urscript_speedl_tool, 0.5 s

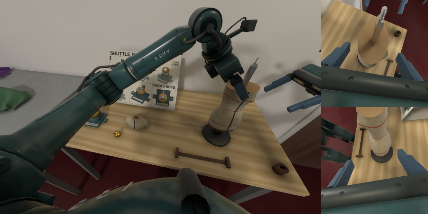R 398 244 310, -77 64 -1, -1 1 100, 97. L 235 202 320, 66 75 0, -2 2 -100, 102. Base. Head 11 43. Camera 485, 0 68 73, 100 0 0

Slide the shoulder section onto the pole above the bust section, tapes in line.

speedl(in_tool([0.000, 0.000, 0.000, 0.00, 0.00, 0.00]), a=5) # right
rq_move(30) # right
speedl(in_tool([-0.001, -0.001, -0.030, 0.00, 0.00, 0.00]), a=5) # left
rq_move(18) # left
set_base([0.000, 0.000, 0.000])
set_head([0.00, 0.00])
